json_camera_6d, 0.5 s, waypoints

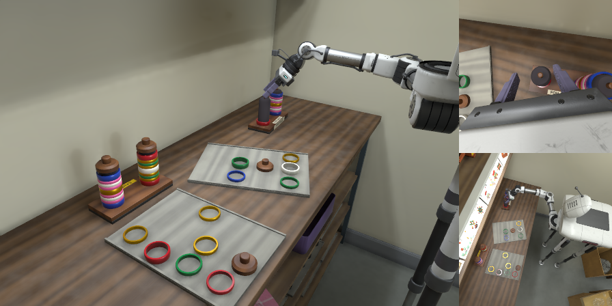R 152 -250 1375, -65 62 43, 14 -46 88, 69. Base. Camera 588, 3 -88 -47
{"arm": {"position": [0.152, -0.250, 1.375], "rotation": [-0.744, -0.633, -0.214, 0.141, -0.461, 0.876], "gripper": 0.069}, "base": [0.000, 0.000, 0.000]}

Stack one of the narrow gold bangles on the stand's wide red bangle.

{"arm": {"position": [0.197, -0.115, 1.239], "rotation": [-0.741, -0.537, -0.403, -0.142, -0.462, 0.875], "gripper": 0.069}, "base": [0.000, 0.000, 0.000]}
